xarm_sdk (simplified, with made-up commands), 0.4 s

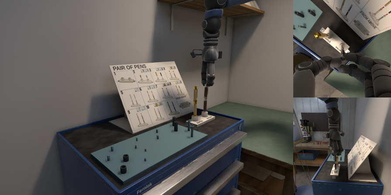R 619 -427 162, 0 -1 -100, 48 -88 1, 0, tips 0 -12 159, 15 15 161, -15 1 156. Base. Camera 304 400 312, 62 -75 -23, -77 -63 -2
arm.set_servo_cartesian([618.7, -426.6, 161.9, 179.5, 0.1, 28.7])
arm.set_gripper_position(0)
arm.move_thumb(0.0, -12.1, 159.0)
arm.move_index(15.2, 14.6, 161.0)
arm.move_middle(-15.2, 0.8, 155.7)
base.move(0.0, 0.0, 0.0)

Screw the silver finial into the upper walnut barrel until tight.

arm.set_servo_cartesian([618.1, -423.7, 161.3, 179.9, -0.1, 6.0])
arm.move_thumb(0.0, 1.0, 149.6)
arm.move_index(15.2, -3.4, 152.1)
arm.move_middle(-15.2, -3.2, 153.8)
